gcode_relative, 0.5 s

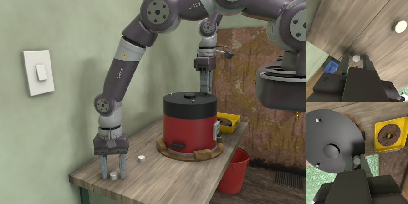R 343 -61 217, -1 -1 -100, 0 -100 1, 23. L 495 325 17, 0 0 -100, -86 -52 0, 44. Base. Camera 58 804 402, 50 -83 -25, -86 -51 -3

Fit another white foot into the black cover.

T1 G91 G1 X-0.1 Y-0.4 Z-1.0 A0.0 B0.0 C0.0 S1.2
T2 G91 G1 X0.6 Y-0.6 Z-0.9 A-0.1 B0.1 C0.0 S3.6
